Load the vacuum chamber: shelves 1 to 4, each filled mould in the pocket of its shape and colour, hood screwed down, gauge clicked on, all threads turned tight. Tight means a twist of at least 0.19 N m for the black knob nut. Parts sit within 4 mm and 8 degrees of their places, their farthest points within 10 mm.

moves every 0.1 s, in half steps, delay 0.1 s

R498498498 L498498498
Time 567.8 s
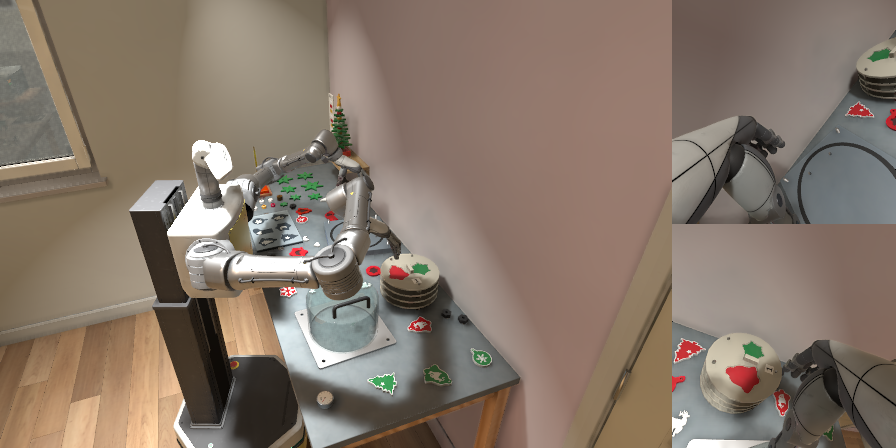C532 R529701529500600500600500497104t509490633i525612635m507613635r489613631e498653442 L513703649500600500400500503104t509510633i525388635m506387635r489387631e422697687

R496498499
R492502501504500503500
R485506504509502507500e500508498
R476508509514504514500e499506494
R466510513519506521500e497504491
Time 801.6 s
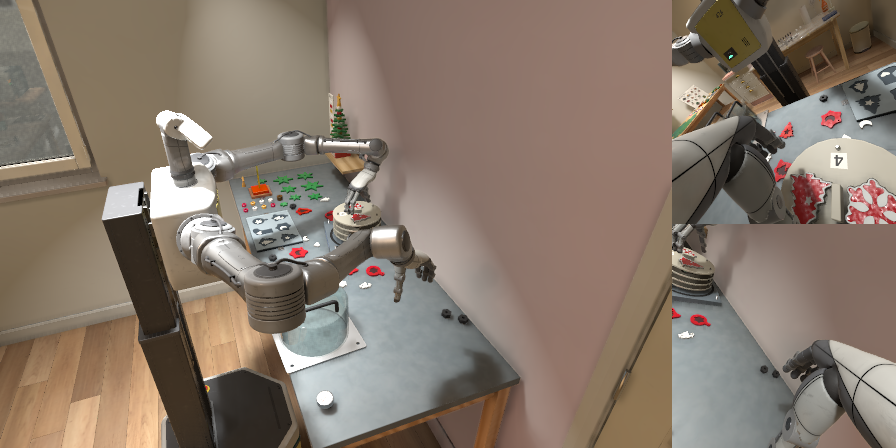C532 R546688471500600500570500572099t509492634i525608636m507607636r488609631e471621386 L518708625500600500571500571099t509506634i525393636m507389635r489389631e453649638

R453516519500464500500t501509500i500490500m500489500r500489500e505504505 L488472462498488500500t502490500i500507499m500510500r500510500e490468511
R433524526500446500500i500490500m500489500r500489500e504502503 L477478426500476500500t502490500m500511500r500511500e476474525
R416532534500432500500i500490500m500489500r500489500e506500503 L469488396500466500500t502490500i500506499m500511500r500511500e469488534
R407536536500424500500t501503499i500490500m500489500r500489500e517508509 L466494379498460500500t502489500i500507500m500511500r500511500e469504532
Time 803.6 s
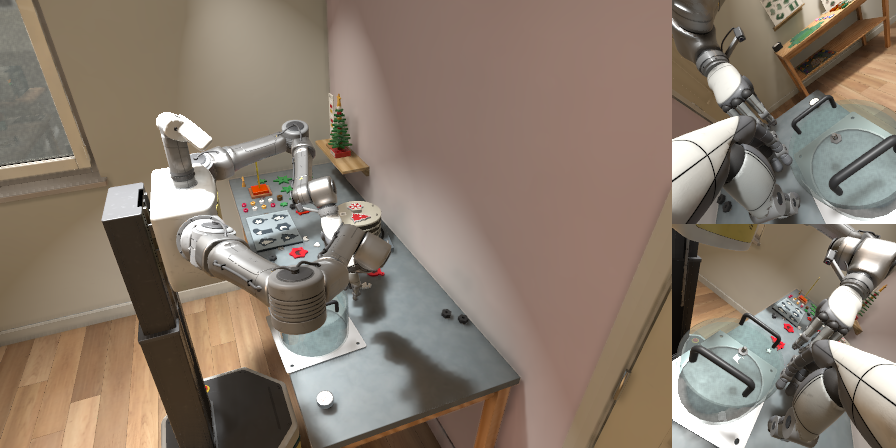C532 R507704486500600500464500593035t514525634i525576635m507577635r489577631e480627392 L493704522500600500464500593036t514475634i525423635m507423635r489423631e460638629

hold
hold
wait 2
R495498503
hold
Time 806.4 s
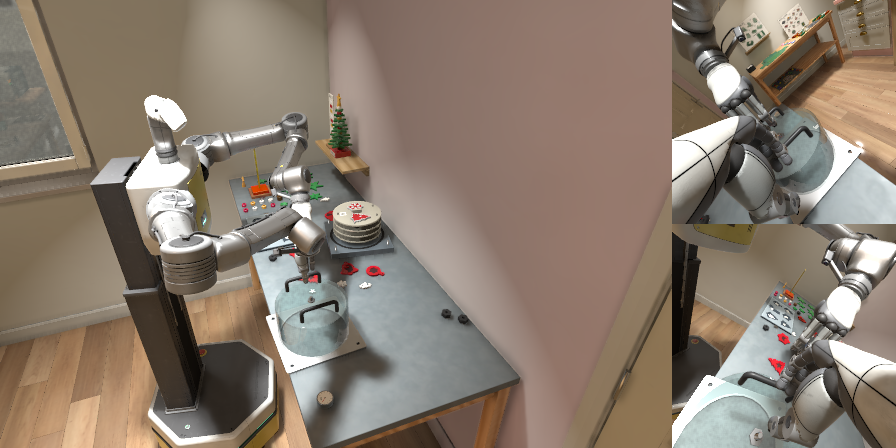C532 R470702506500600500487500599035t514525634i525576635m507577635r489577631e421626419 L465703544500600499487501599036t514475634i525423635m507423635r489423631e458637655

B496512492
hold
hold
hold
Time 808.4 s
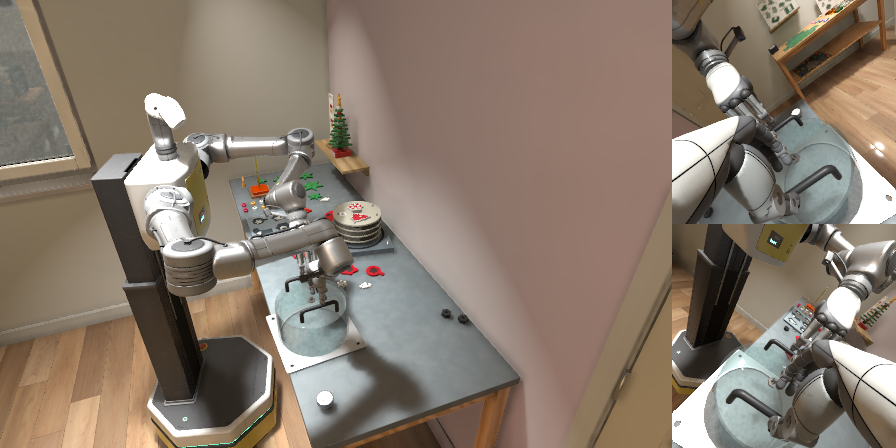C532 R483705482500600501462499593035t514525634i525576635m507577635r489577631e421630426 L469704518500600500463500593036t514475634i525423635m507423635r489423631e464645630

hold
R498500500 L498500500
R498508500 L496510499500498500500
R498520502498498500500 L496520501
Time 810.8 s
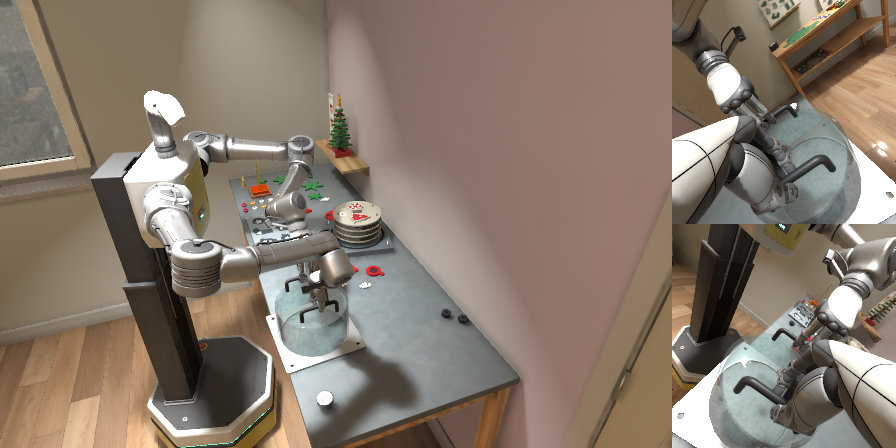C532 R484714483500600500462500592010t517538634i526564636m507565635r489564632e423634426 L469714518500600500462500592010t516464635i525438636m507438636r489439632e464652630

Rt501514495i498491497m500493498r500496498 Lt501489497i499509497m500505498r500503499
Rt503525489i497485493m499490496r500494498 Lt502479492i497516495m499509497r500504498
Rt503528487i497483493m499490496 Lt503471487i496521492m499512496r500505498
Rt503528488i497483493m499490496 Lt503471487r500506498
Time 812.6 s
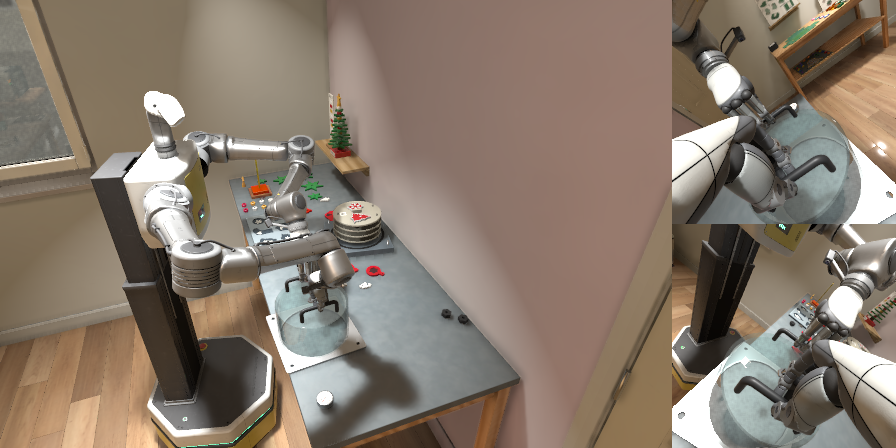C532 R484714483500600500461500592006t517541634i524563635m506563636r488563632e423634426 L469714518500600500462500593006t516462634i524440636m507439636r489440631e464652630

R498446502t501527488r500494498 L495446503t502471487
R496426501t501527488 L493426503t502471487
R496408501t500527488 L495410503t502471487
R498392502t500527488 L496394501t501471488
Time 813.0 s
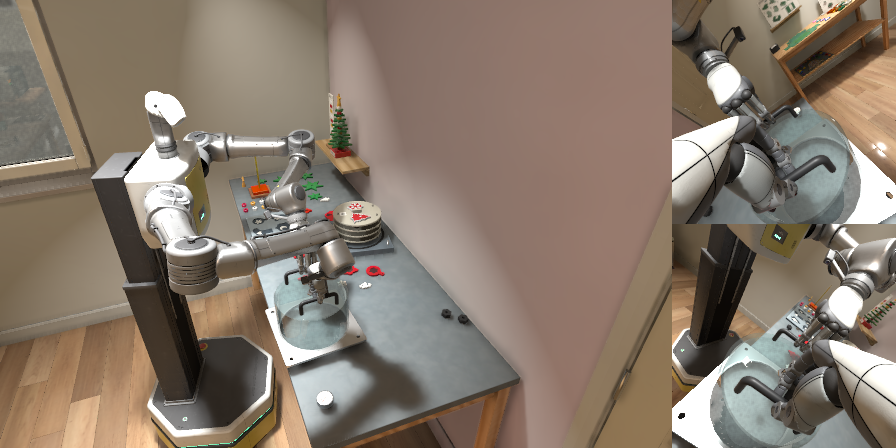C532 R484704482500600499461500592006t517541634i524563635m506563636r488563632e421631426 L469704518500600500462500593006t516462634i524440636m507439636r489440631e464646630

R499384504t500527488e491462505 L497380504t501471488e496412499
R501380508t500527488 L499374508t501471487e491410507
R501376518t500527488 L501380520t501471487e488418514
R509396546500504500500t500527488 L511406548500502500500t501471487e485438542
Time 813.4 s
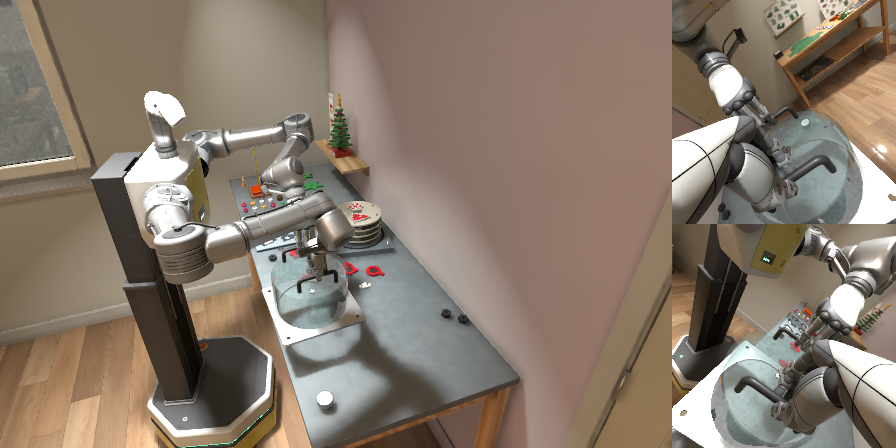C532 R484680484500600500461500592006t517541634i524563635m506563636r488563632e419622426 L470679519500600500462500593006t516462634i524440636m507439636r489440631e462626632

R519424576500506500500t499527488 L522432578500504500500t501471487e483458570
R525460599500506500500t499527488i499483493 L531462602500504500500t501471487e482486590
R528478609500506498500t499527488 L533482612500504500500t501471487e480500594
R528490609500506498500t499527488 L533494614502506500500t501471487e476506593
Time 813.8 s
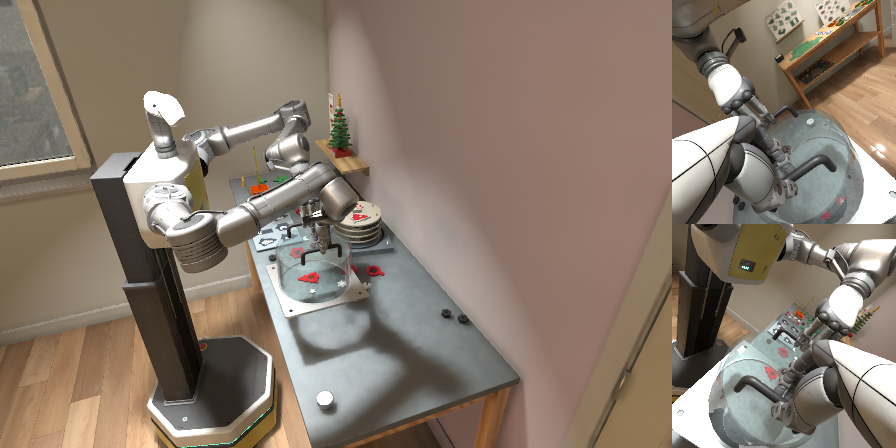C532 R489671501500600499465501594006t517541634i526563635m506563636r488563632e429620432 L476671537500600499465501594006t516462634i524440636m507439636r489440631e459622650

R526490607500506498500t499527488i497484493 L532494610502506500500t501471487r500503499e470502590
R524490605500508498500t499527488 L530494608502504500500t501471487m499512494e467504586
R524490607t499527488 L530494610502504500500t501471487e463504583
R526490607500506498500t499527488 L531494612502504500500t500471487e462510579
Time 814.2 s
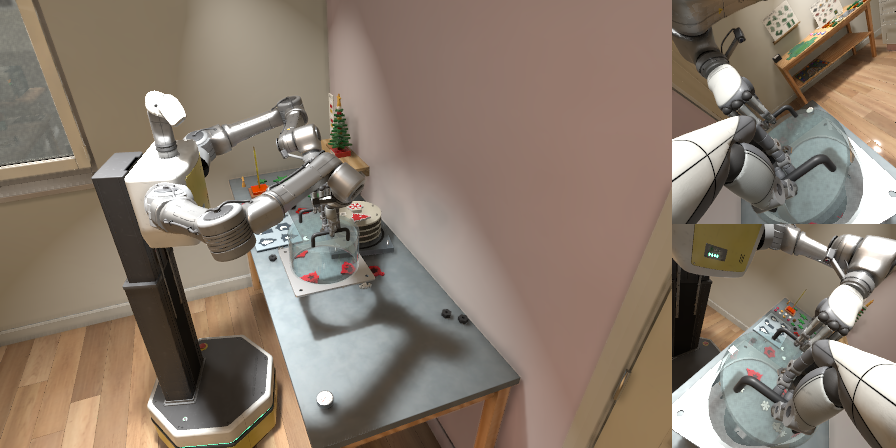C532 R495671522500600499468501595006t517541634i526563635m506563636r488563632e441620443 L483671558500600500469500595006t517462634i524440636m507439636r488440631e452623668

R528490609502506498500t499527488m500489495 L533492614500506500500t500471487r500504499e461512573
R528490609502508498500t498526488 L533494612t500471488e459512567
R526490607500508498500t498527488 L531494612502504502500t500471488e461510559
R526490605500506498500t498527488 L530494610502506500500t500471488e462510553
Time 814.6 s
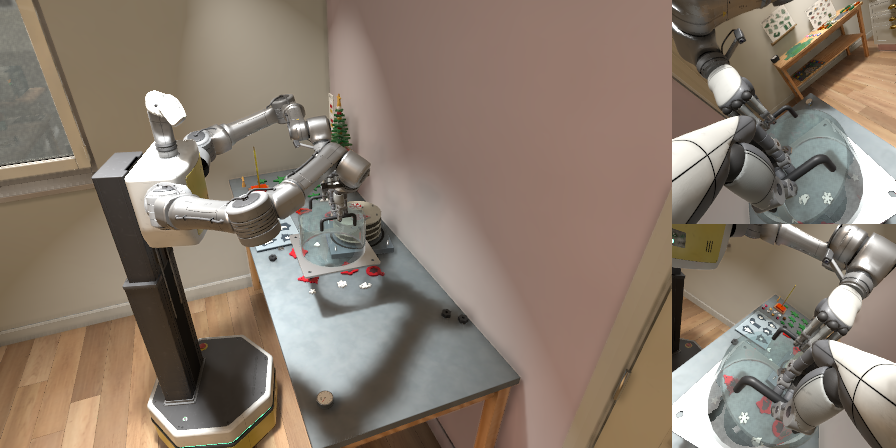C532 R500671542499600499472501596006t517541634i526563635m506563636r488563632e450620453 L489671578500600499472501596006t516462634i524440636m507439636r488440631e445625680

R526490605500506498500t498526488 L532494610502506500500t500471487e464512547
R526492605500506498500t498526488 L532494610502504500500t500471488e468510540
R526490607502508498500t498526488 L533494612502504500500t500471488e471510534
R526490605502508498500t498526488 L534494610502504500500t500471488e473516530
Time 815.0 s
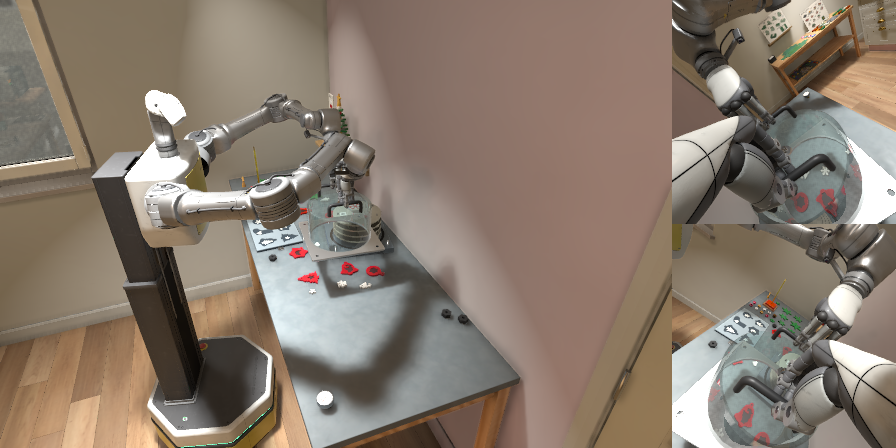C532 R507671566499600499476501597006t517541634i526563635m506564636r488563632e463620474 L497671603500600499477501597006t517462634i524440636m507439636r488441631e435627693

R526490605500508498500t498526488 L532494610502506500500t500471488e478512523
R527490603500506498500t498526488 L532494608t500471487e483510518
R527490603501506496500t498526488 L532492608502504500500t499471487e488510512
R527490603503508496500t498526488 L532492608502504500500t499471487e495512507
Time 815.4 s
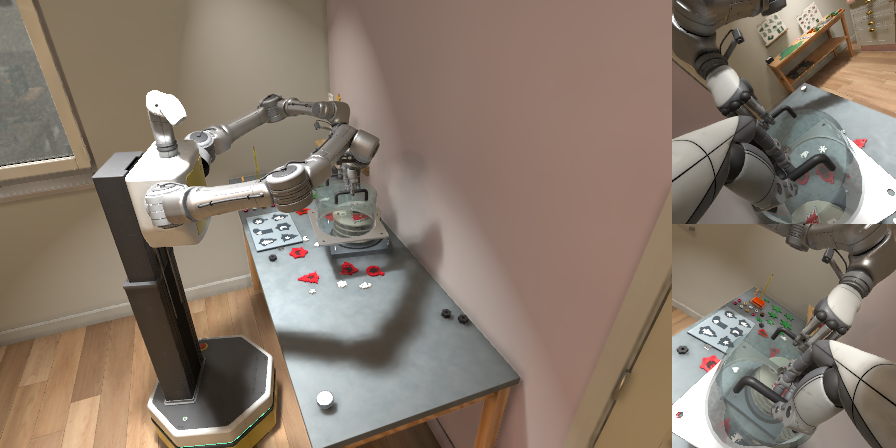C532 R512671585499600499479501598006t517541634i526563635m506564636r488563632e468620489 L504671622500600499480501598006t517462634i524440636m507439636r488441631e430629698

R527490601502508498500t498526488 L532492608502506500500t499471487e500512502
R526488597500506498500t498526488 L533494602502506500500t499472487e507508495
R523490590500506498500t498526488 L530494596t499472487e514506490
R519490574t497526489 L524494581504502501500t499472488e518506487
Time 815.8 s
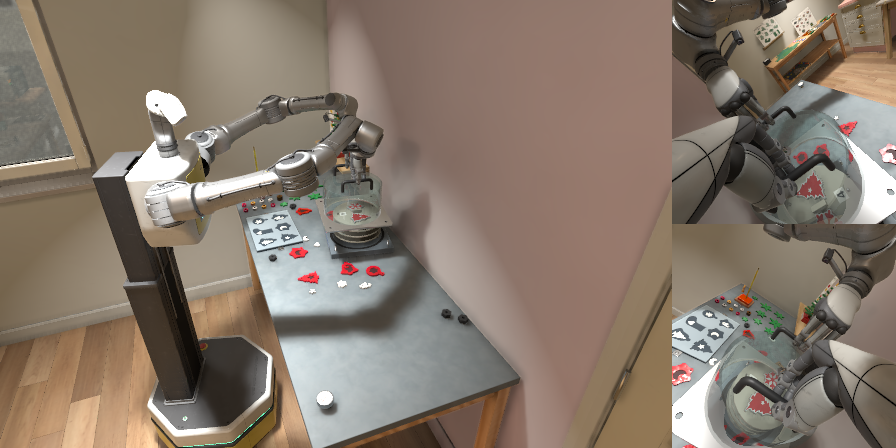C532 R519671609499600499483501599006t517541634i526563635m506563636r488563632e470622517 L512671646500600498484502599006t517462634i524440636m507439636r488441631e429631700

R514490557502506498500t497526488 L517492561504502501500t499472488e519504485
R507488533t497526489 L510492540t499472488e514502486
R501488518t497526489r501493497 L505492523502502500500t499472488
R499488504t497526489 Lt499472488
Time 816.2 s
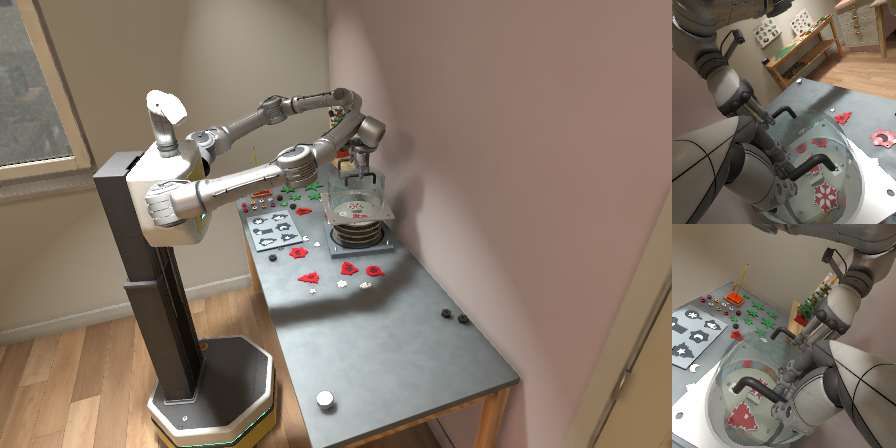C532 R522672618499600499485501599006t517541634i526563635m506564636r488563632e469623528 L515671656500600499485501599006t517462634i524439636m507439636r488441631e429631699

R496488497500502498500t497526488 L498492502t499472488
Rt497526488 Lt498472488
Rt497526488 Lt498472488
Rt497526488r500494498 Lt498472488
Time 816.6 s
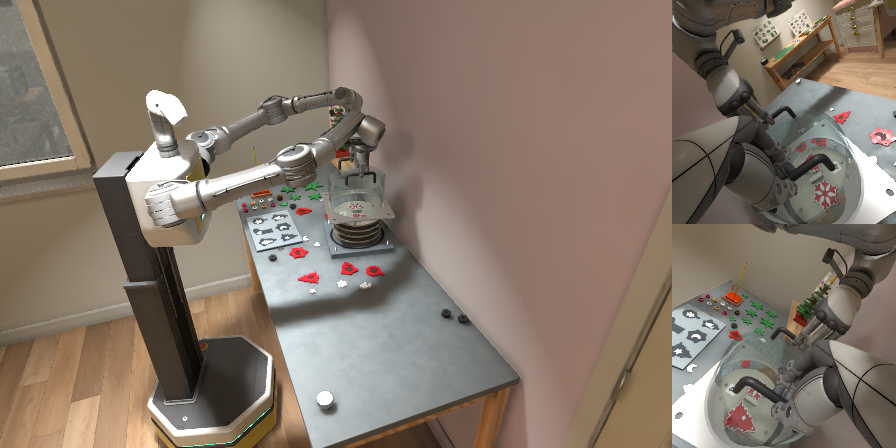C532 R522671619500600499485501599006t517541634i526563635m506564636r489563632e469623531 L515671657500600499486501599006t517462634i524439636m507439636r488441631e430631698

R495492491500504498500t497526489 L497494495502500498500t498472488
R494496489501506496500t497526489 L497500495503502496500t498472488
R492512489t497526489 L497516493502504498500t498472488
R494528489t497526489r500493497 L497532495t498472488i498519492m498513494
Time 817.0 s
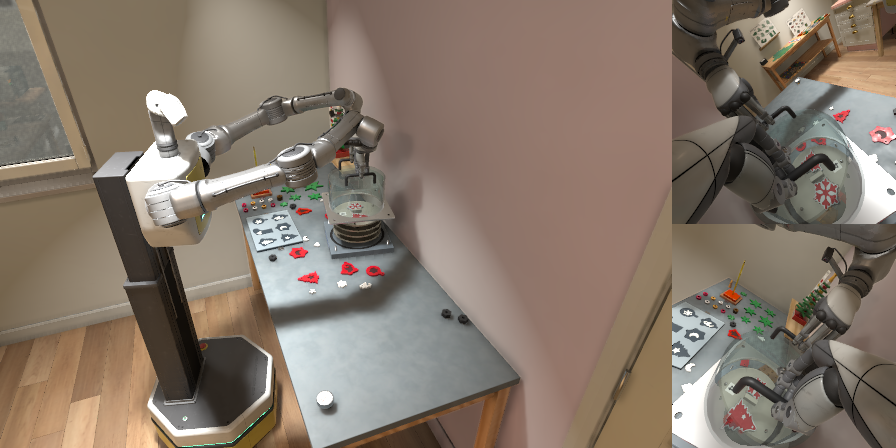C532 R521672619501600499487501599006t517540634i526563635m507564636r489564632e469623529 L516672657501600499488501599006t517462634i524439636m507439636r488441631e430632699

R495544491500502498500t497526488 L496546497t498472488
R497550493t497526489 L496554499t498472487
R497552493t497526489e505536505 L496556499t498472488i495517493m500512494
R497550493t497526489e503536507 L494554499t498471488
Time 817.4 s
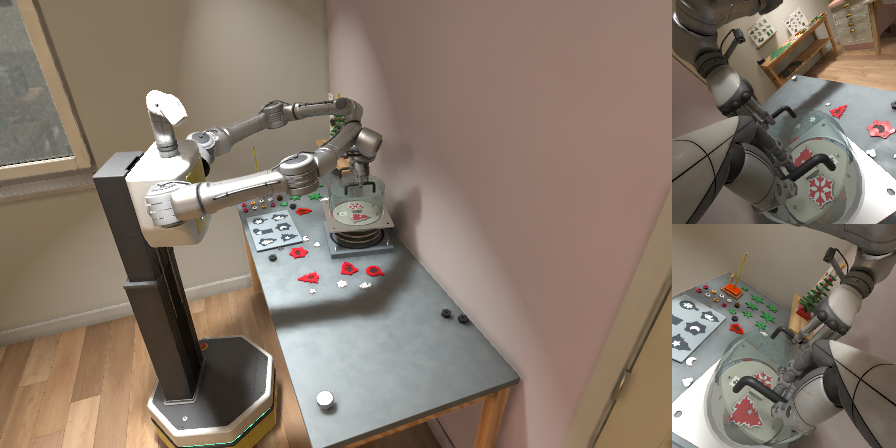C532 R521685619501600499488501599006t517541634i526563635m507564636r489563632e471630526 L516684656501600499488501599006t516462634i527440636m505440636r488441631e430638699

R497546491t497526489e503534509 L494550497t498471488
R497542491t497526488e501532508 L496544497t497472488i497519492
R497532493t497526488i497484494e500524512 L496536497t497472488
R497524493t497526488e500522512 L496528499t497472487
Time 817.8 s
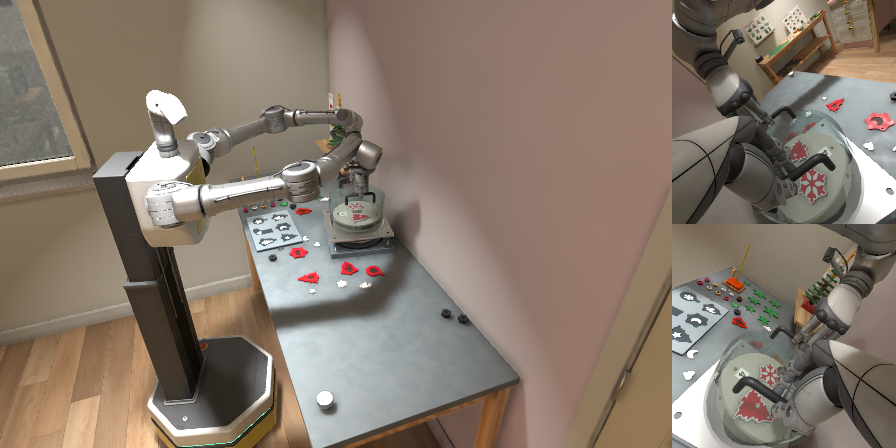C532 R521695619501600499488501599006t517541634i526563635m507564636r489564632e471635526 L516695656501600499488501599006t516462634i528440636m506440636r488441631e430643700

R497514493t497526489e500518512 L496520499t497471488i494517493
R497510493t497526488e498516510 L494514499t497471487
Rt496526488e498512510 Lt497471487
Rt496526488 Lt497472488i496519492
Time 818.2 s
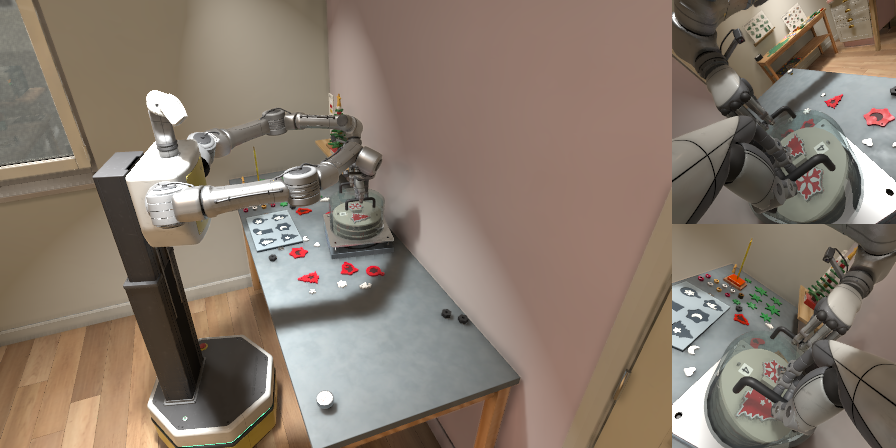C532 R521699619501600499488501599006t517541634i526563635m507564636r489564632e471637526 L515699656501600499488501599006t517462634i526439636m506440636r488441631e430644700

Rt496526488 L496494497t497472488
Rt496526488 Lt497472488
R497490493t496526488i497484493 Lt497472487
R497494493t496526488 L498498500t497472487m500512493
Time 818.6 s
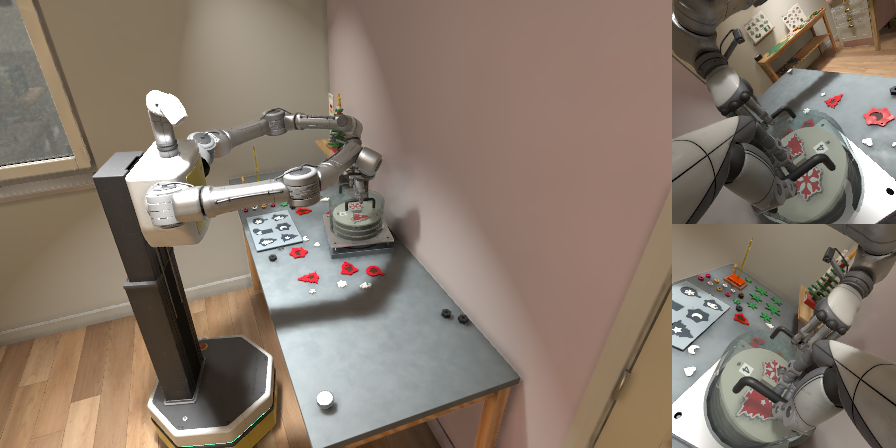C532 R521699619501600499488501599006t517541634i526563635m507564636r489564632e471638526 L515699656501600499488501599006t516462634i527440636m506440636r488441631e430645700

R497496493500504500500t496526488 L498502500500502500500t497472488
R497500493t496526488 L498504500t497472488
R497500493t496525488 L496504499t497472488
R497500493t496526488 L496504497t497472488
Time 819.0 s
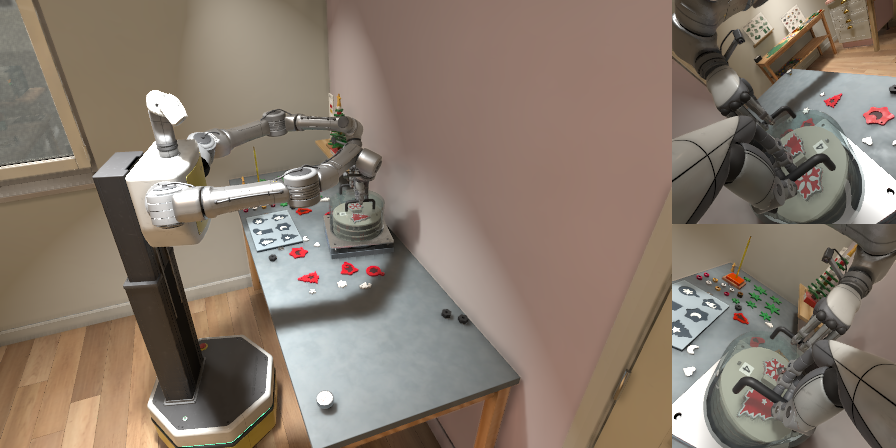C532 R521701619501600499489501599006t517541634i526563635m507564636r489564632e471638526 L516701656501600499489501599006t516462634i527440636m506440636r488441631e430646700

R497500491t496525488e498502512 L494504497t497472488
R497500491t496526489r500494498 L496504497t497472488e509500493
R497500493t496526489 L496504499t497472488
R497500493t496525489 L496502499t497472488r501503499
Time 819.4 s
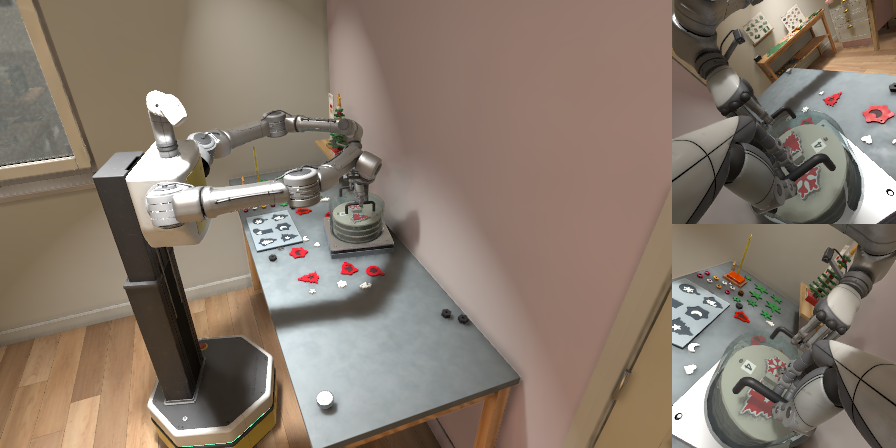C532 R521703618501600499489501599006t517540633i526563635m507564636r489564632e471639526 L516703656501600499489501599006t516462634i527440636m506440636r488441631e430646700

R497500493t496526489 L494504499t497472488
R497500493t496526489 L496504499t497472488i494519491
R497500493t496525489 L496504499t497472488i494520491
R497500493t496525488 L496504497t497472488
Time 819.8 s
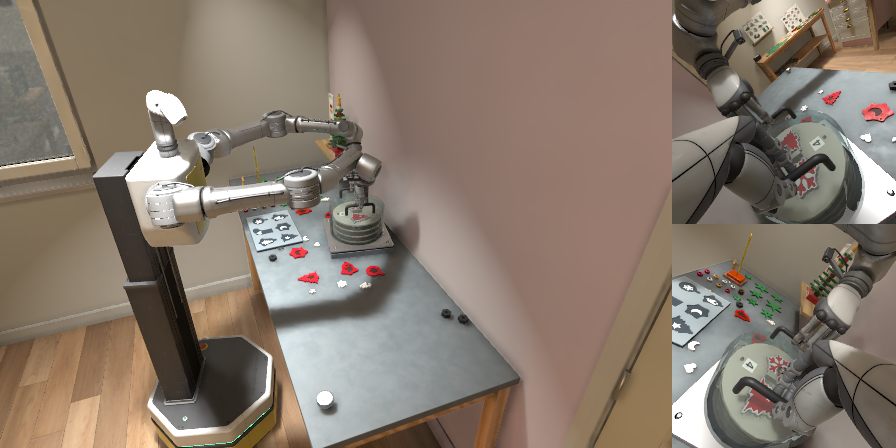C532 R521706619501600499489501599006t517540634i526563635m507564636r489564632e471640526 L516705656501600499489501599006t517462634i524440636m506440636r489441631e430647699

R497500491t496525488m500488494 L496504497t497472488i498521491
R497500491t496525489 L496504497t496472488m500512494
R497500493t496525489 L496504499t496472488
Rt496525489m498489495 Lt496472488
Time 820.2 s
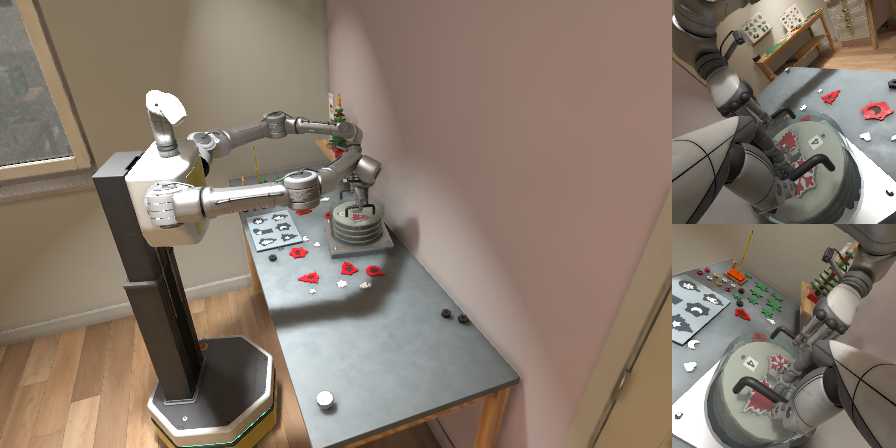C532 R521707618502600499489501599006t517540633i526562635m508563635r489564632e471641526 L515707656502600499490501599006t516462634i522440636m507440636r489441631e430648699

Rt496526489 Lt496472488r500502499
R497492495500500500500t496525489 L498492498t496472488
Rt496525489 Lt496472488
Rt496526489i497485494 L498494498t496472488
